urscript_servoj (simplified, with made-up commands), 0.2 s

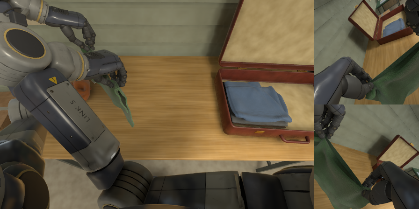R joints -81 69 27 73 -84 -113 51, 395 136 1176, 11 -8 -99, 82 -55 13, 3, tips 11 37 124, 18 54 126, 4 57 125, -13 51 122, -27 50 110. L joints 30 67 -15 72 67 -112 -46, 554 245 1179, 6 -13 -99, -44 89 -14, 0, tips 19 -41 124, 20 -57 127, 4 -52 125, -13 -47 122, -27 -49 109. Torso joints 656. Base. Head 0 57. Camera 103 3 1503, 54 0 -84, 0 -100 0
right: servoj([-1.4201, 1.1972, 0.4724, 1.2692, -1.4636, -1.9649, 0.8858])
right: rq_move(246)
right: set_thumb([0.011, 0.037, 0.124])
right: set_index([0.018, 0.054, 0.126])
right: set_middle([0.004, 0.057, 0.125])
right: set_ring([-0.013, 0.051, 0.122])
right: set_little([-0.027, 0.050, 0.110])
left: servoj([0.5296, 1.1648, -0.2569, 1.2566, 1.1663, -1.9477, -0.7961])
left: rq_move(255)
left: set_thumb([0.019, -0.041, 0.124])
left: set_index([0.020, -0.057, 0.127])
left: set_middle([0.004, -0.052, 0.125])
left: set_ring([-0.013, -0.047, 0.122])
left: set_little([-0.027, -0.049, 0.109])
set_torso([0.656])
set_base([0.000, 0.000, 0.0000])
set_head([0.0003, 0.9991])

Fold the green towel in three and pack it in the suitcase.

right: servoj([-1.4187, 1.1959, 0.4733, 1.2744, -1.4633, -1.9647, 0.8820])
right: rq_move(255)
right: set_thumb([0.019, 0.068, 0.110])
right: set_index([0.020, 0.035, 0.118])
right: set_middle([0.004, 0.049, 0.121])
right: set_ring([-0.012, 0.048, 0.121])
left: servoj([0.5267, 1.1660, -0.2585, 1.2553, 1.1646, -1.9455, -0.7949])
left: set_thumb([0.018, -0.067, 0.110])
left: set_index([0.019, -0.032, 0.117])
left: set_middle([0.005, -0.045, 0.121])
left: set_ring([-0.013, -0.048, 0.122])
left: set_little([-0.027, -0.050, 0.109])
set_base([0.001, -0.003, -0.0044])
